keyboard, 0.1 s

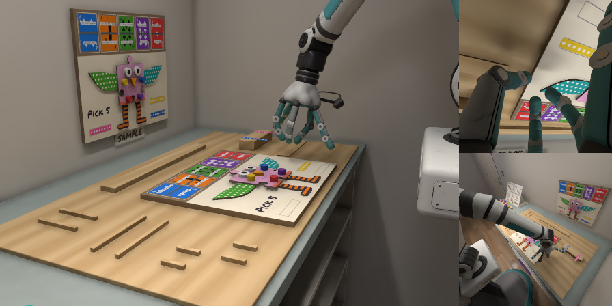R 165 262 1100, -23 97 -11, -81 -25 -53, 28, tips 0 -22 147, 109 -35 133, 13 18 146, -13 17 146, -113 -37 129. Base. Camera 336, 0 27 96, 100 0 0

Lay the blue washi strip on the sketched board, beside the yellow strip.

> a10 w23 e11 j2
